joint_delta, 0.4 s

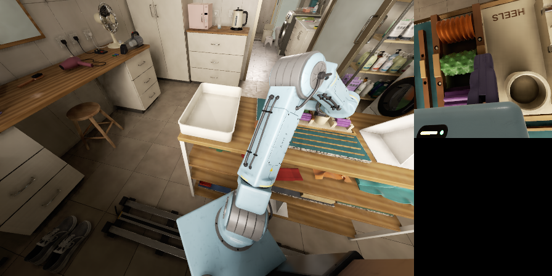R joints 43 35 -46 100 79 57 62, 307 -581 73, 60 -50 -62, -64 -77 0, 0. Torso joints 327. Base. Camera 11 152 493, 60 -28 -75, -43 -91 0

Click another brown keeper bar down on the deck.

R498501497494482500519501 B500500500
